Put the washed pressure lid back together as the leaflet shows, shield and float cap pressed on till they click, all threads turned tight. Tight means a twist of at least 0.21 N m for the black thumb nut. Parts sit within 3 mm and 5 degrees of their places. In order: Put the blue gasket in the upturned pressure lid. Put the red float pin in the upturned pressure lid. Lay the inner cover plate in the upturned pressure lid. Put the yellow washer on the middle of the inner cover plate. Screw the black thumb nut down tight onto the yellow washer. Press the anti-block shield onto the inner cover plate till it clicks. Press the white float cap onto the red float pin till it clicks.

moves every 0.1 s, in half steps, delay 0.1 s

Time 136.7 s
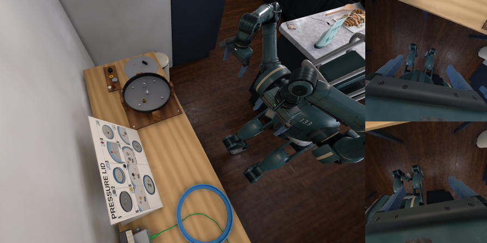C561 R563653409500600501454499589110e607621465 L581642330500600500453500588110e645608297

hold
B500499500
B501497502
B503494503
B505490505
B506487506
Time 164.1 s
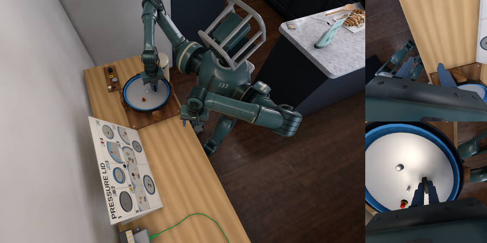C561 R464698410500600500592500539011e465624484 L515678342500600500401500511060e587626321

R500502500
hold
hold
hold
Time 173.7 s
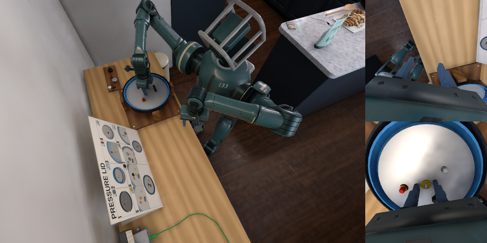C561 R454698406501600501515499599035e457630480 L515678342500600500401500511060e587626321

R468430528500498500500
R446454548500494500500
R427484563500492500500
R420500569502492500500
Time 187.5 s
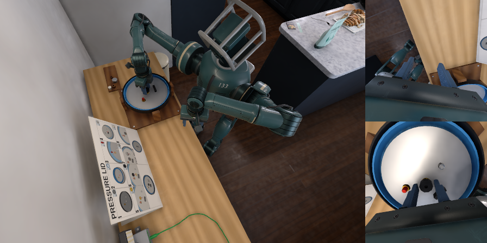C561 R454696405500600501519499598040e446647480 L515678342500600500401500511060e587626321

R500500500500390500500
R498500500500390500500
R500500500500390500500
R500500500500414500500e494512499
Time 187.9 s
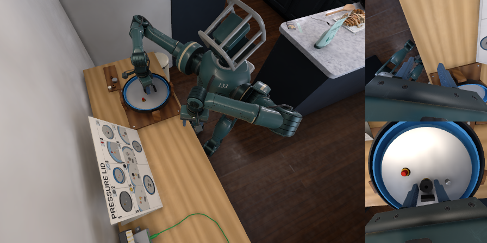C561 R453696405500600500441500581040e444650480 L515678342500600500401500511060e587626321

R500500500500456500500
hold
hold
R500500500500502500460
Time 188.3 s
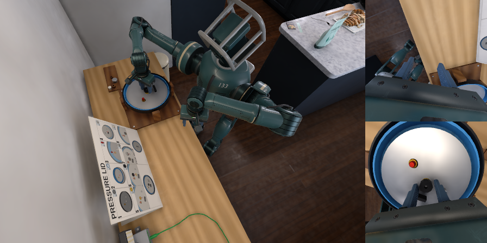C561 R453696406501600500414500551040e444651480 L515678342500600500401500511060e587626321

hold
hold
hold
R500502500500508500500
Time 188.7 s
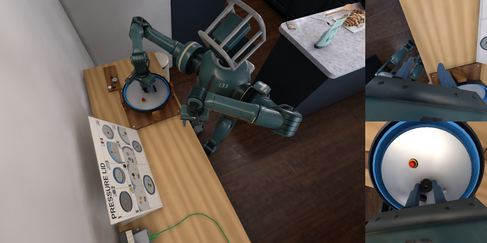C561 R453696406500600500414500552030e444651480 L515678342500600500401500511060e587626321

R500504500500524500500
R500504500500552500500
R500504500500584500500
R500504500500604500500e504492501
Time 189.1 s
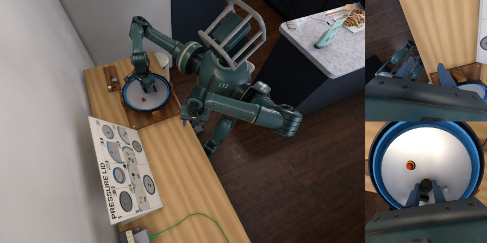C561 R453696406500600500426500567030e444651480 L515678342500600500401500511060e587626321

R500504500500612500500
R500504500500614500500
R500504500500614500500e504492501
R500504500500614500500
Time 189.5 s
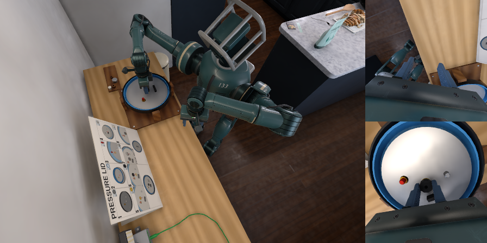C561 R453696406500600500496500600030e445648480 L515678342500600500401500511060e587626321

R500504500500614498500
R502504500500614498500
R502504500500614500500e504490501
R502504500500614498500
